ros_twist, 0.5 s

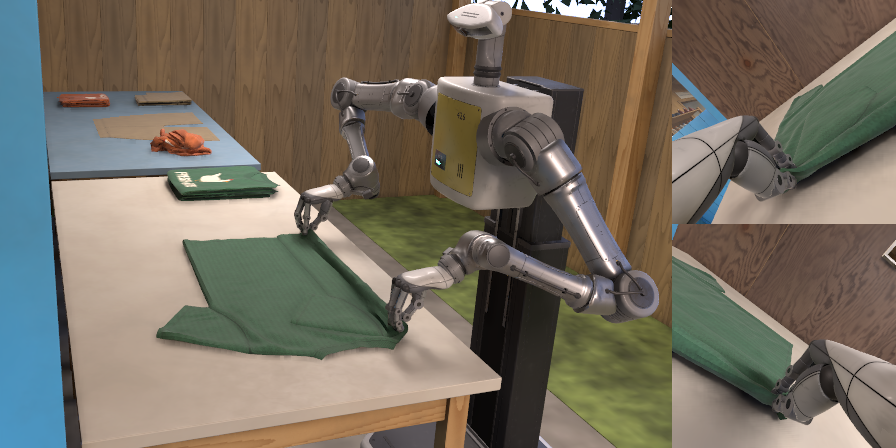R 390 -311 32, 34 0 -94, 94 1 34, 0, tips 17 40 135, 25 52 135, 3 51 134, -11 50 131. L 384 298 35, 34 0 -94, -94 -1 -34, 0, tips 17 -39 135, 25 -54 136, 4 -52 135, -11 -51 131. Base. Camera 1047 1655 749, -34 -89 -32, -94 34 5

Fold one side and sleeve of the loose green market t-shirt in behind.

right_twist: {linear: {x: 0.000, y: 0.000, z: 0.000}, angular: {x: 0.00, y: 0.00, z: 0.00}}
right_gripper: {position: 0.038}
right_thumb: {thumb_x: -0.016, thumb_y: -0.117, thumb_z: 0.040}
right_index: {index_x: 0.013, index_y: 0.094, index_z: 0.024}
right_middle: {middle_x: 0.001, middle_y: 0.069, middle_z: 0.011}
right_ring: {ring_x: 0.000, ring_y: 0.052, ring_z: 0.001}
left_twist: {linear: {x: 0.000, y: 0.001, z: -0.001}, angular: {x: 0.00, y: 0.00, z: 0.00}}
left_gripper: {position: 0.040}
left_thumb: {thumb_x: -0.016, thumb_y: 0.119, thumb_z: 0.040}
left_index: {index_x: 0.014, index_y: -0.098, index_z: 0.022}
left_middle: {middle_x: 0.003, middle_y: -0.078, middle_z: 0.014}
left_ring: {ring_x: 0.000, ring_y: -0.046, ring_z: 0.001}
cmd_vel: {linear: {x: 0.000, y: 0.000}, angular: {z: 0.000}}
